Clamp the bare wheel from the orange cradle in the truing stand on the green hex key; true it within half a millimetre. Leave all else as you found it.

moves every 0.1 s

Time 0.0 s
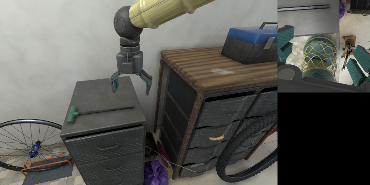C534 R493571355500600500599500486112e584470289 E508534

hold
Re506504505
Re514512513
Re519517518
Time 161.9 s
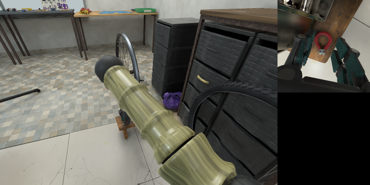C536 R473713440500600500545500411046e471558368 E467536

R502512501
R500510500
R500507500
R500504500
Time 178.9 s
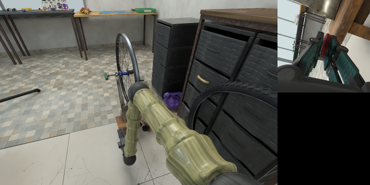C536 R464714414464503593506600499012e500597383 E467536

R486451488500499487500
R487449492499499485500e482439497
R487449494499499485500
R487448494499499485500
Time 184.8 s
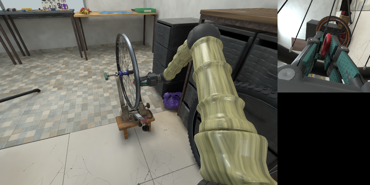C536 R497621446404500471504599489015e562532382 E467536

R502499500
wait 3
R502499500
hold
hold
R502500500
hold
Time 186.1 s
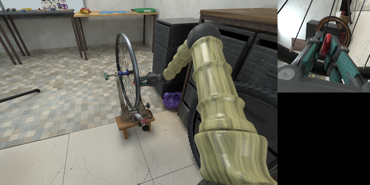C536 R496621446404500471504599489015e562532382 E467536

hold
R498499499
hold
hold
R498490502496500498493
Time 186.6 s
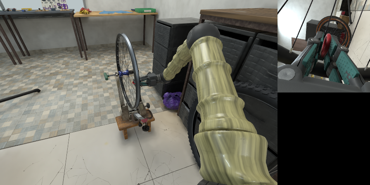C536 R496621446404500470504599489013e561532382 E467536

R497480504491500497493e500489495
R496473506489500496493e500486494
R496473507488500496500
R496474508489500496500
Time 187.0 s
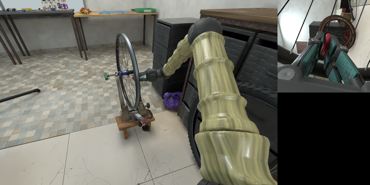C536 R495612449405501470509596474012e561527380 E467536

R496479506491500496500
R497487504495500498500
hold
hold
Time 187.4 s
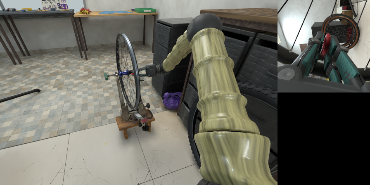C536 R494606451405502470512593467012e559524379 E467536

hold
R499499498499501499500
R500498498
R499498498500501499500
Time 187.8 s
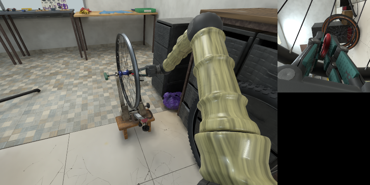C536 R494606451404502471512593465012e559523379 E467536

R499499499
R500499499
R501498499
R502498499
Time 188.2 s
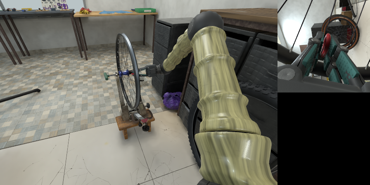C536 R495606450404503471513593466012e559523378 E467536

R501499498
R499499498
R498498498
R498498498
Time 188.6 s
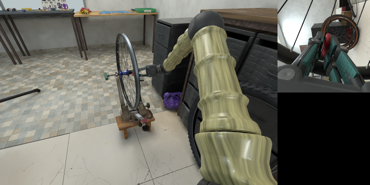C536 R495606450404503471513593466012e559522378 E467536

R498499497
hold
R497498497
R496497497
hold
R497498497
R499498498
R500498498
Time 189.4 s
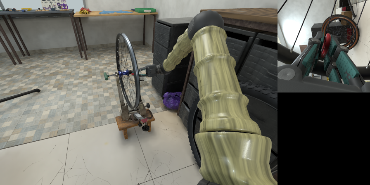C536 R495606450404503471513593466012e559522378 E467536

R500498498
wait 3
R499498500
R498499501
R499500501
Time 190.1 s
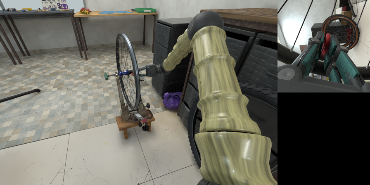C536 R494605450404503471513593466012e559523378 E467536

hold
R498499499
R497499498
R498499497
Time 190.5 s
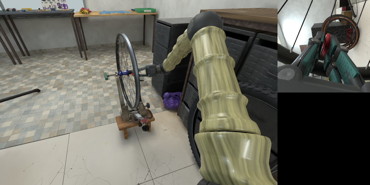C536 R494606450404502471513593466012e559523378 E467536

R499498497
hold
R500498498
hold
R501498499
hold
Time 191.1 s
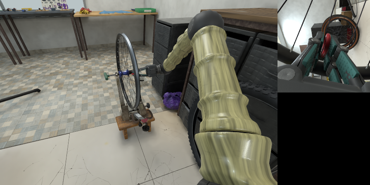C536 R495606450404503471513593466012e559522378 E467536

R502498499
hold
R502498499
R501499499
R499500499
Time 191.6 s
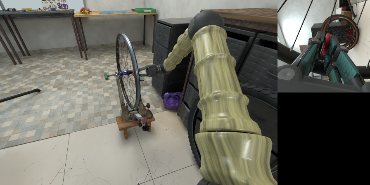C536 R495605450404503471513593466012e559522378 E467536

R498500499
R498499499
R499499499
hold
hold
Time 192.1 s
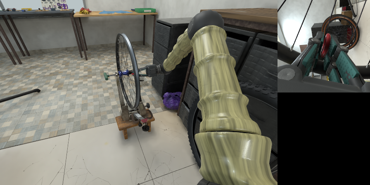C536 R495605450404502471513593466012e559522378 E467536

R499499499502498494500e494493498
R499498499504495487500
R499497499505493483500
R498498499505493483500
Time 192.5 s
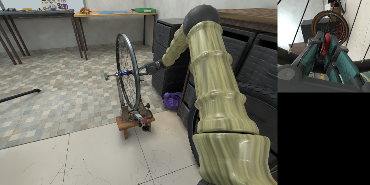C536 R495605450407517466528591470013e553518377 E467536

R498499499506493483500
R498499499506493482500e472486492
R497498499506493482500
R497498499506493482500
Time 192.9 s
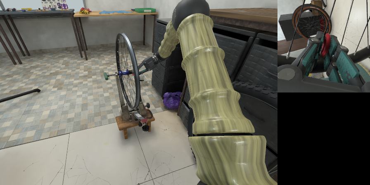C536 R495605450420543459554582482013e542512374 E467536

R497498499506493482500
R497499499506493483500
R497499499505493483500
R497499499505493482500
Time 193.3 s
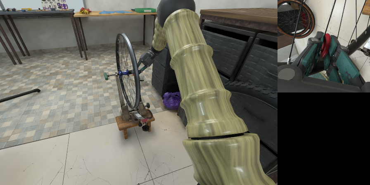C536 R495604450437564455573568494013e529509371 E467536

R497499499506493482500
R497500499506494484500e455497489
R497499499504496489500
hold
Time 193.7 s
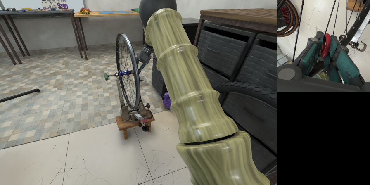C536 R495604450453576456584554503014e514508367 E467536

hold
R498500498499502505500
R498500499497504511500
R498501499496506513500
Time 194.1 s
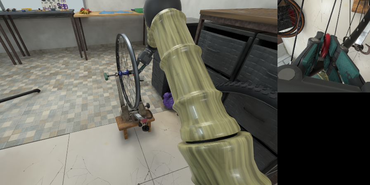C536 R495604450444570456578562498013e517508368 E467536

R498501500496505512500
R497501502497503508500
R496502503499502504500
R497502502498504508500
